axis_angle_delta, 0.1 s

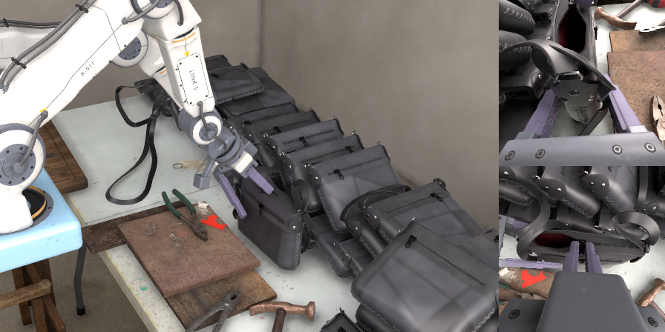R 804 -87 167, 63 3 -77, 5 -100 0, 9. L 815 -32 76, 6 -84 -54, -100 -7 -1, 55. Camera 153 -1061 898, 46 73 -50, 85 -52 3

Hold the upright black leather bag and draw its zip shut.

right position: -0.4 5.3 0.1; rotation: 0.63 -0.23 0.74 0.3; gripper: 0.6
left position: 0.0 0.0 0.0; rotation: -0.30 0.88 0.37 0.1; gripper: 1.5
